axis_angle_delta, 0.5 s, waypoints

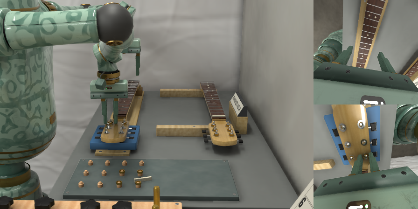R 322 33 53, 0 -1 -100, -100 -9 0, 20. L 343 314 141, 0 0 -100, 100 0 0, 75. Base. Camera 502 -1183 469, -3 96 -29, 100 3 -1

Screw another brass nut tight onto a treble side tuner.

right position: 0.1 0.1 0.1; rotation: 0.00 0.01 1.00 35.9
left position: 0.0 0.0 0.0; rotation: -0.96 -0.28 -0.07 0.6
base: 0.0 0.0 0.0
